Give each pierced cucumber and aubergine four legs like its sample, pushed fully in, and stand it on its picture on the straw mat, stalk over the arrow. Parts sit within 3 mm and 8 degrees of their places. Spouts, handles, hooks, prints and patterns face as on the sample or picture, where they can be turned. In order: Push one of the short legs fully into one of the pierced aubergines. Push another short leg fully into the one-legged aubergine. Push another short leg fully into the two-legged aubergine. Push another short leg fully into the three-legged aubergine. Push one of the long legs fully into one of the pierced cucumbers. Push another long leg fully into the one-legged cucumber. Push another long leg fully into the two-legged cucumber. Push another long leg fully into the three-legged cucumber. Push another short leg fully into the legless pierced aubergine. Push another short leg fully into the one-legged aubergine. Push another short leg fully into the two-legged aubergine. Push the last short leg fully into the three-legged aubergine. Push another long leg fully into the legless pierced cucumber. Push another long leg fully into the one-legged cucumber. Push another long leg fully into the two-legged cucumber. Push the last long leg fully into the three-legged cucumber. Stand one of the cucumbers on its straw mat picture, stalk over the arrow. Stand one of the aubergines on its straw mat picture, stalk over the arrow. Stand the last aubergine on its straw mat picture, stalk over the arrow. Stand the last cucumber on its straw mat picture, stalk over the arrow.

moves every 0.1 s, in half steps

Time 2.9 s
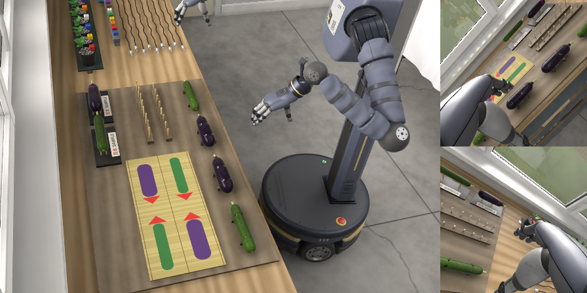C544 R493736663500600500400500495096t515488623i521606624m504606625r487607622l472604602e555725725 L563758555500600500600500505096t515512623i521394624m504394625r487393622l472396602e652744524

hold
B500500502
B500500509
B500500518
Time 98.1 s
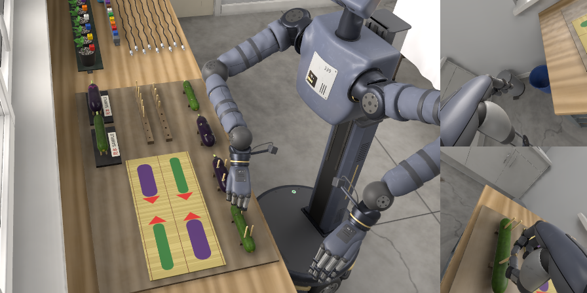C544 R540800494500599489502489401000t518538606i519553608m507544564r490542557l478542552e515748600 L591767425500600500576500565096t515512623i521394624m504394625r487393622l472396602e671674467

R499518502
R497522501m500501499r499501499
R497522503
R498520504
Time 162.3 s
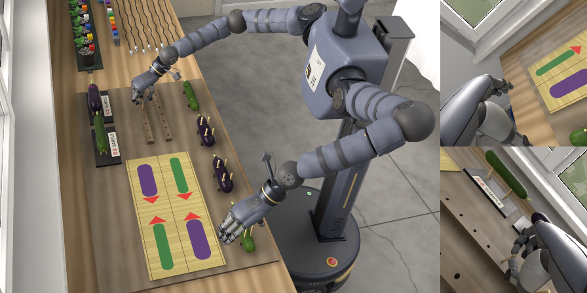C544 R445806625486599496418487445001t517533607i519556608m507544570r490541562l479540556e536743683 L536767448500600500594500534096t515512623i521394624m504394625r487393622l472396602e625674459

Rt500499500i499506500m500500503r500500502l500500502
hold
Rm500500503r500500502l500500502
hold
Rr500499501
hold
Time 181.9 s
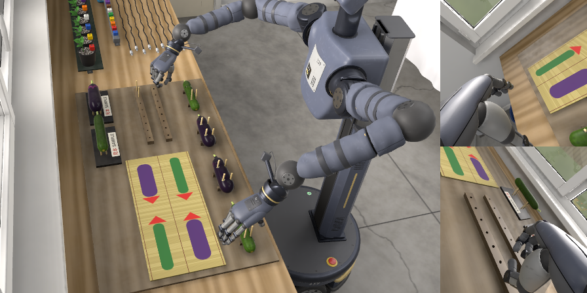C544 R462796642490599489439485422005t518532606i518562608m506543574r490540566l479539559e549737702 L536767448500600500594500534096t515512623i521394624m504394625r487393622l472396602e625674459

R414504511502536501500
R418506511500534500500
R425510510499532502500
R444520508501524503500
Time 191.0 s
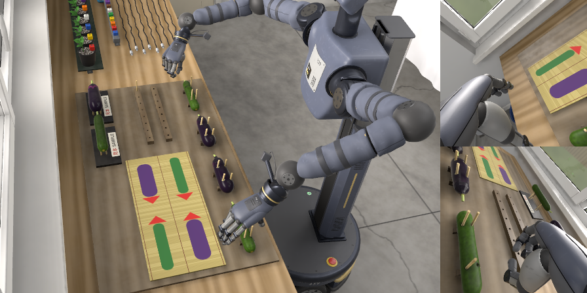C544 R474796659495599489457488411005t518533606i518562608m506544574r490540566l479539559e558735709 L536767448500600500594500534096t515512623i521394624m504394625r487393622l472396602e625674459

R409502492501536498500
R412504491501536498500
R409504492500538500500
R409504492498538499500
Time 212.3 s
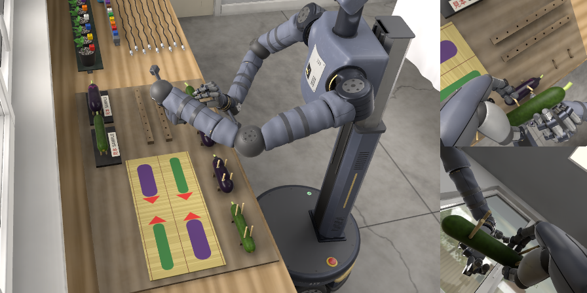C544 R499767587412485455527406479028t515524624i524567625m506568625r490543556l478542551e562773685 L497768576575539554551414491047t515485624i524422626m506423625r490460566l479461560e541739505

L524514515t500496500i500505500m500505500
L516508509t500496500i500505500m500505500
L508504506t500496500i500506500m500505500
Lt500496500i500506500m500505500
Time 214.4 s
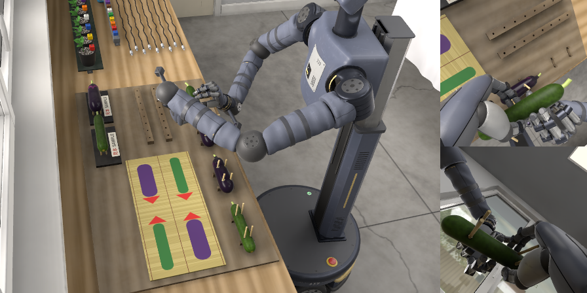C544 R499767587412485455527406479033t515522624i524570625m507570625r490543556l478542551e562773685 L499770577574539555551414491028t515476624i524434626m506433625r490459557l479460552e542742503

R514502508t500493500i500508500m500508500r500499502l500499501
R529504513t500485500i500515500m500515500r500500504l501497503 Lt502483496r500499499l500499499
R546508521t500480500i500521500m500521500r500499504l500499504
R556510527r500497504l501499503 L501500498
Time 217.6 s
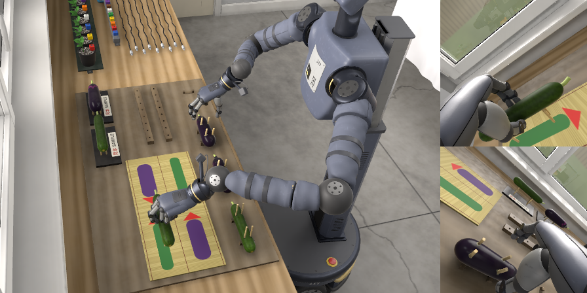C544 R508794598489599497405488472080t515499624i524594625m507594625r490540566l479539559e555769684 L480787468472596498592527527028t516477624i524434626m506434625r490457556l478458551e593736453

L498546486498500505500
L500544496
R500498500500500500500 L502532501t501482495m500508497
L501516503
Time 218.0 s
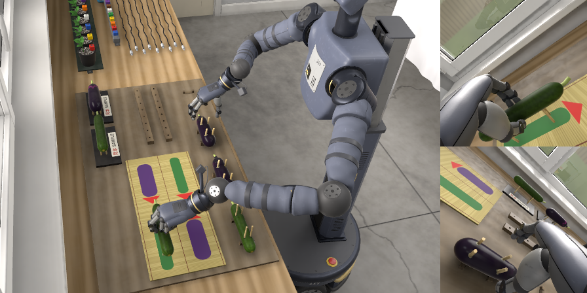C544 R508794598489599497404489472080t515499624i524594625m507594625r490540566l479539559e555769683 L480796467471596498592529527028t516477624i524434626m507434625r490457556l478458551e593739454

L501506503
hold
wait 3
L500496500
hold
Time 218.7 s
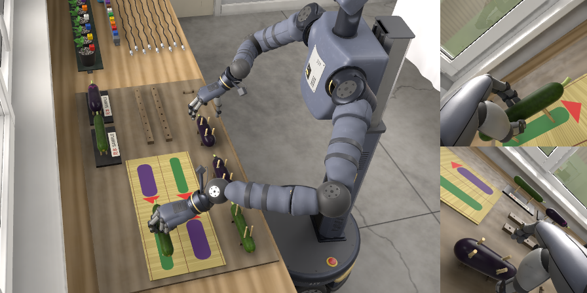C544 R508794598489599497404489472080t515499624i524594625m507594625r490540566l479539559e555769683 L480796468471596498592529527028t516477624i524434626m507434625r490457556l478458551e593740455

hold
hold
L500500500499500502500
L498504499497502503500t500482496
L497508501
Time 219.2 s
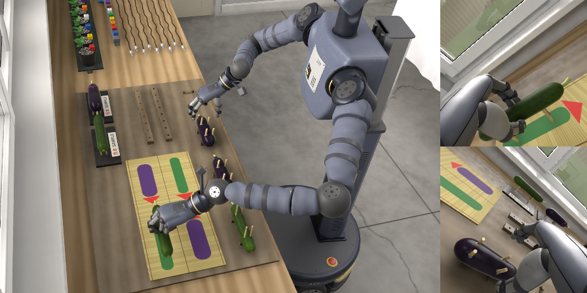C544 R508794598489599497404489472080t515499624i524594625m507594625r490540566l479539559e555769683 L479796467470595496592530526028t516477624i524434626m507434625r490457556l478458551e593740455

L497510501
L498508499
L500504500
hold
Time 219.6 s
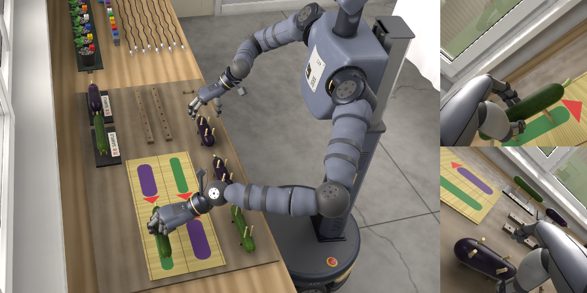C544 R508794598489599497405489472080t515499624i524594625m507594625r490540566l479539559e555769683 L479798467469595496592530526028t515477624i524434626m507434625r490457556l478458551e592741455

hold
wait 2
R501512498504500500500t500505500i499496500m500496500 L500504500t501486497i499507498m499506498
R502526496508502501500i499495500m500495500 Lt500495499i500502499m500502499
R501542494514502502500t500505500i500495500m500495500 Lt500501500i500499500m500499500
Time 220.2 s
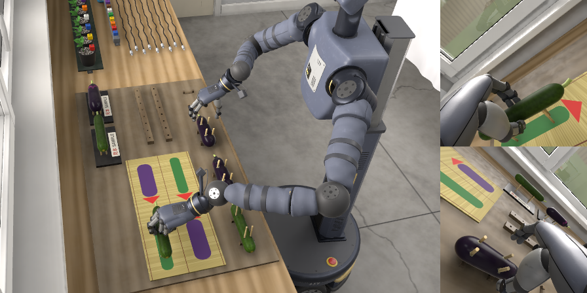C544 R508797598489599500404489473073t515503624i524591625m507591625r490540566l479539559e555770682 L479798467469595496592531526029t515477624i524434626m507433625r490457556l478458551e592741455

R501552494518502504500t500505500i500495500m500495500e497512477 Lt500502500i500498500m500498500
R500552496514502502500t500505500i500495500m500495500 Lt500503500i500497500m500497500
R498542499510500502500t500505500i500495500m500495500 L500502500t500504500i500496500m500496500
R500528500t500505500i500495500m500495500 L502494501t500511500i500487500m500488500r500502503l500502504
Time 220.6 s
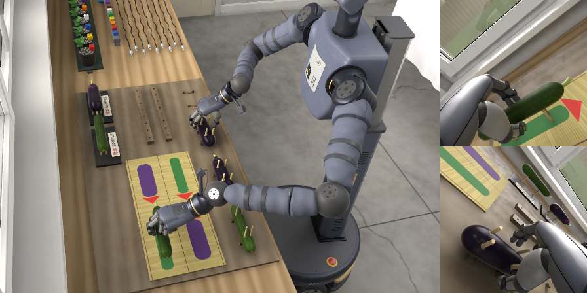C544 R508806597487599510404491473063t515508624i524585625m507586625r490540566l479539559e555773678 L479798467470595496592530526035t515480624i524431626m507430625r490457556l478458551e592741455

R500516500t500505500i500495500m500495500 L504484500t500517500i500480500m500481500r500501503l500501503
Rt500505500i500495500m500495500 L508474501t500518500i499479500m500479500r500502507l501502506
Rt500504500i500495500m500495500 L511464500t500512500r500500504l501500503
Rt500504500i500495500m500495500 L514452502t500505500r500500504l500500503
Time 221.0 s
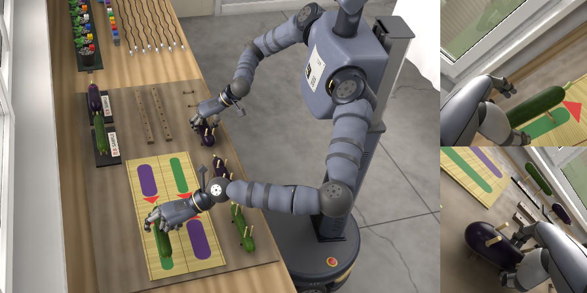C544 R508810597487599511404490472050t515514624i524579625m507579625r490540566l479539559e556773678 L481793468470595496592530526078t515500625i524407626m507407626r490459562l479460556e594739454

R499500502t500504500i500495500m500495500 L517448501r500500502l500500502
Rt500504500i500495500m500495500 L514456502r500500502
Rt500499500i500501500m500495500 L510470502
Rt500506499i500497499m500497499r500500499 L506484501500500500500r500501501l501500501
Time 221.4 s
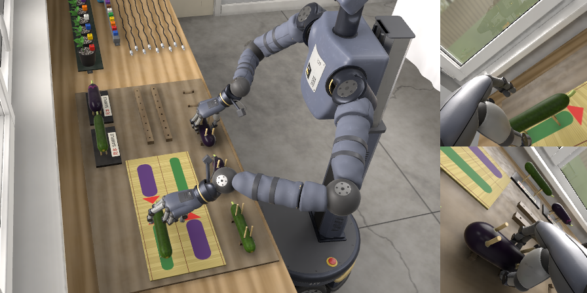C544 R508810598487599511404490472044t515516624i524576626m507575626r490540566l479539559e556773678 L484784468470595496592530526080t515501625i523406626m507406625r490459565l478460558e597735452

Rt501514498i499493499m499494498r500500497l500500498 Lr500501501
Rt501521496i499490498m499491497
Rr500500497l501500497 Lr500500501
Rt501520496i499489498m500490497r500500497
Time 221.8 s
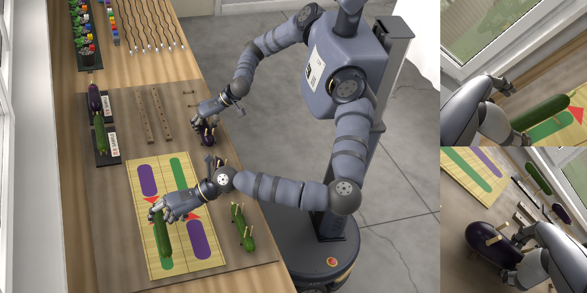C544 R508810598487599511404490472040t515519624i524574625m506574625r490540563l479539557e556773678 L484783468469595496592530526080t515501625i523406626m507406625r490460566l479460559e598734452

Rm500490497r500500497l501501498 Ll500501501
Rr500500497l500500498
Rr500500497l500500498 L498502499
hold
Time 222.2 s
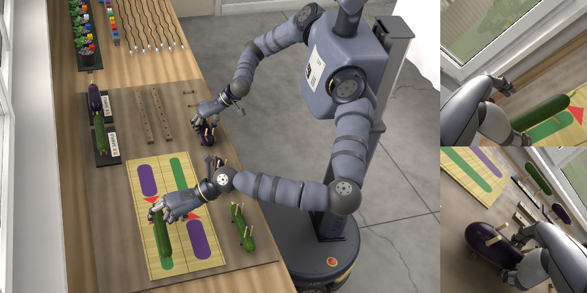C544 R508810598487599511404490472039t515519624i523573625m506573625r490540560l479540554e556773678 L484784468469595496592530526080t515501625i523406626m507406625r490460566l479461560e598734452

Rr500501497l500501498
hold
hold
R500490500r499501499l500501499 L501498512502498496500
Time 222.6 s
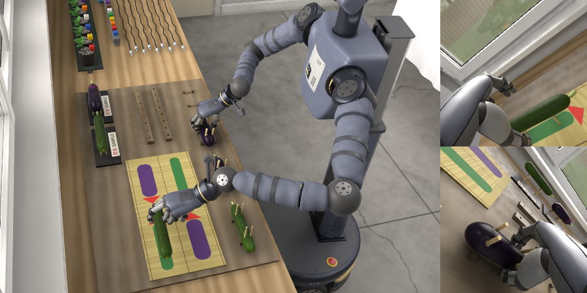C544 R508810598487599511404490472039t515519624i523573625m506573625r490541557l479541552e556773678 L484784468470595496592530526080t515501625i523406626m507406625r490460566l479461560e598734452

R500478500 L501498527507498490500
R500460500 L499496546510496483500
R500448500499500502500r500502499l500500499 L500494559513494475500
R500448500497498507500 L501494571518494471500e449498516
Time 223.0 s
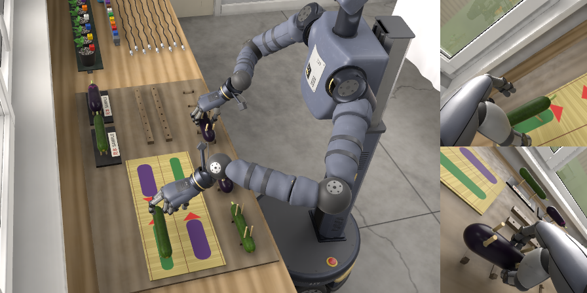C544 R508802598486598511404490472039t515519624i523573625m506573625r490542556l478542551e554772678 L484783477481598502594517530080t515501625i523406626m507406625r490460566l479461560e592735454

R498456499492494512500 L501494575518494469500
R496470500486490520500 L502494578518494469500
R495480502484488526500 L502496578519494467500
R495486502483486528500e527488543 L501496575519494467500
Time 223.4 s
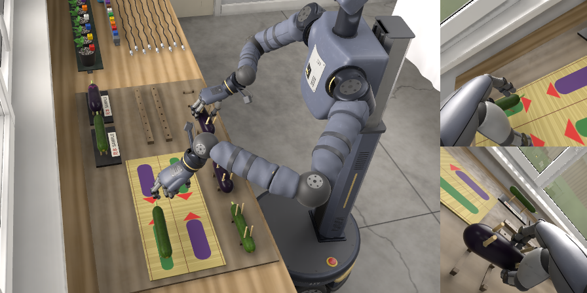C544 R506794597470595499410471467039t515519624i523573625m506573625r490543556l478541551e556770683 L486782496507598518592486536080t515501625i523406626m507406625r490460566l479461560e579736459

R496486500483486528500 L501496575517494468500
R496486500483486528500 L501496575517494468500
R496486500483486528500 L501496575518494469500
R494488499482486529500 L503498576518492469500
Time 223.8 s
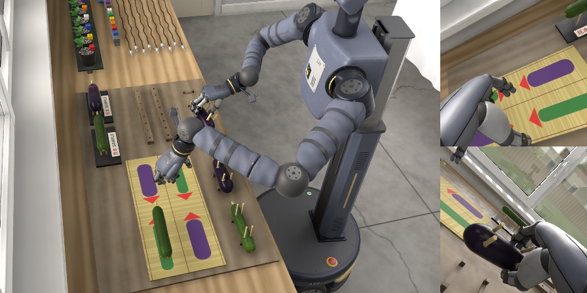C544 R504791596451586484422449463039t515519624i523573625m506573625r490543556l478541551e563768692 L487781513529590532584460536080t515501625i523406626m507406625r490460566l479461560e566737468

R494488499482486529500 L503498576518492469500e449498545
R494488499482486529500 L501498575518494469500
R494486499482486529500 L501498575518494469500
R493488501483486528500e531502514 L503500576518494469500
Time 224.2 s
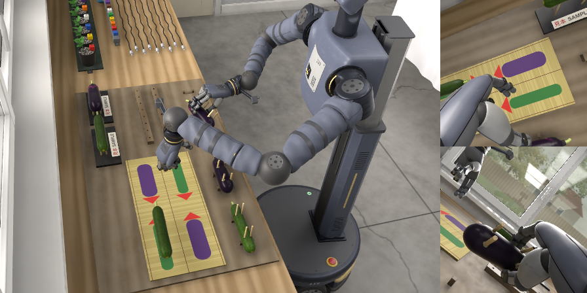C544 R503788596438573470437431463039t515519624i523573625m506573625r490543556l478541551e571768697 L488781528545578544572439534080t515501625i523406626m507406625r490460566l479461560e556738478

R491488500483486528500e532508508 L503500576518494469500
R492488499482486529500e535516500 L503500576518494469500
R494488499482488529500 L503500576518492469500
R493488501482488529500 L503500576518492471500
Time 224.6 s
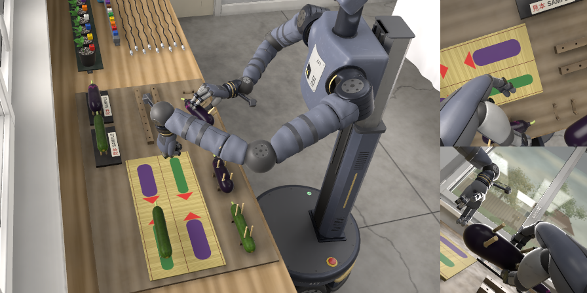C544 R500785595428551453460414469039t515519624i523573625m506573625r490543556l478541551e578771698 L489780548560555558551418526080t515501625i523406626m507406625r490460566l479461560e547740491

R491488500483486528500 L506500575518494471500
R490490498485486528500 L506500575518494469500
R490488498482486529500 L503502576518492469500
R493488497483486528500 L504502574518494471500
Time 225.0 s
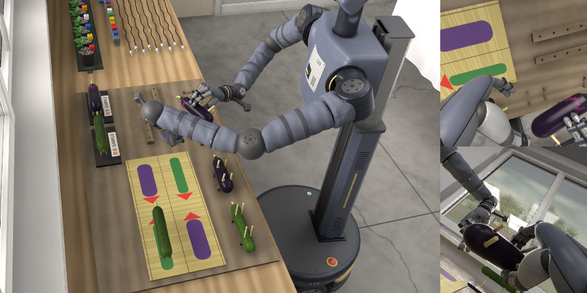C544 R498783595425532442479405475039t515519624i523573625m506573625r490543556l478541551e577772696 L490779562566535567532407517080t515501625i523406626m507406625r490460566l479461560e542742505

R493488497485486524500 L505502566517494472500
R495490498489490519500 L504500550512496479500
R496494498492494514500 L503500532506498487500
L502498514502498495500
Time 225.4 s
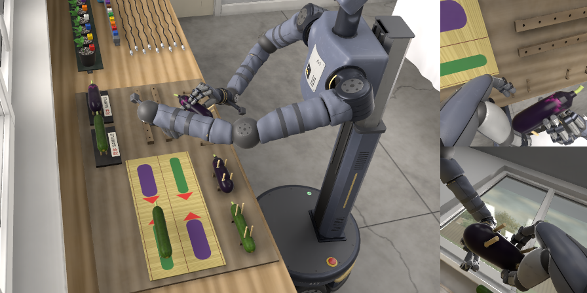C544 R497780594426515434495402483039t515519624i524573625m506573625r490543556l478541551e571771694 L491779575568517571516402509080t515501625i523406626m507406625r490460566l479461560e539742517

hold
L501500498
hold
Lt500497500i500503500m499504500
Rt503520495m500492498 L506502507502502501500m499505500
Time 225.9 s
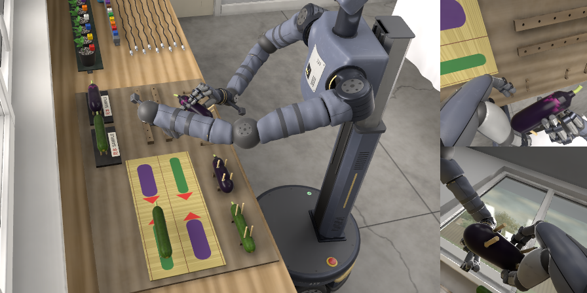C544 R497780594426515434495402483039t515519624i524573625m506573625r490543556l478541551e571771694 L491779575568517571515402508079t515500625i523406626m507406625r490460566l479461560e539742517

L513504515t500497500i500503500m500505500
L523506526499504502500t500497500i500503500m500505500
L530508536499506502500t500497500i500503500m500505500
L535510540499506502500t500497500i500503500m500505500
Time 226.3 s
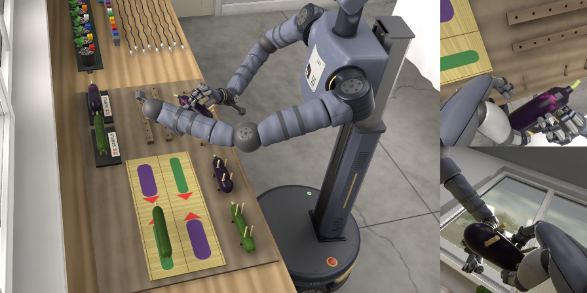C544 R497780594426515434495402483039t515519624i524573625m507573625r490543556l478541551e571771694 L495780580570517569517402508069t515496625i523411626m506413625r490460566l479461560e540746517

L533510535499506502500t500497500i500503500m500505500e510516493
L524506524t500497500i500504500m500505500
L517504516t500497500m500505500
L509502509t500497500i501504500m500505500
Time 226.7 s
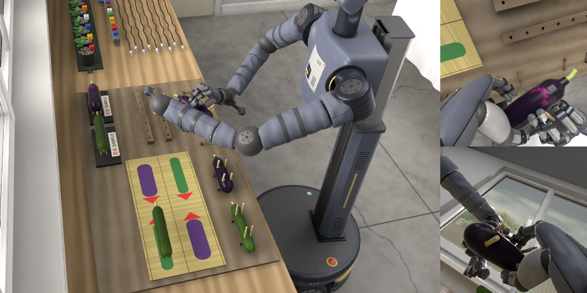C544 R497780594426515434495402483039t515519624i524573625m507573625r490543556l478541551e571771694 L501782586572518567518402508061t515493625i523415626m506419625r490460566l479461560e542749516

L505502504t500497500i501504500m500505500
L502500501t500497500i500504500m500505500
Lt500496500i500505500m500505500
Lt500496500i500505500m500505500
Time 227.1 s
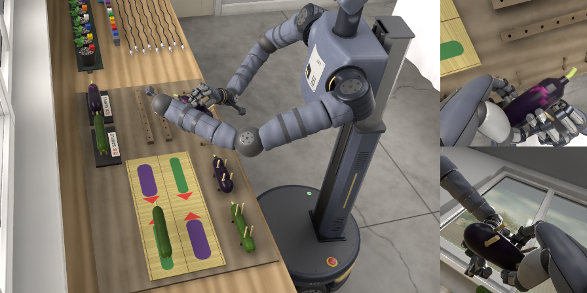C544 R497780594426515434495402483039t515519624i524573625m507573625r490543556l478541551e571771694 L501782586572518567518402508052t515489625i524420626m506425626r490460566l479461560e542749516

Lt500496500i500505500m500506500
Lt500496500i500506500m500500499
Lt500500499i500506500
Li500506500
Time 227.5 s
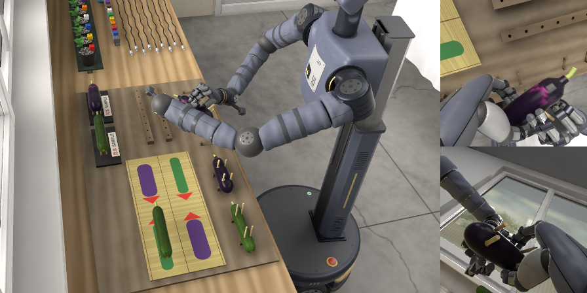C544 R497780594426515434495402483039t515519624i524573625m507573625r490543556l478541551e571771694 L501782586572518567518402508045t515487625i524427626m506426625r490460566l479461560e542749516

Lt500499500i500501500
Lt500492500i499504499m500503500r500500499l500499499
Lt501485499i499507498m500506499r500500497l501500497
Lt501481497i499510498m500508498
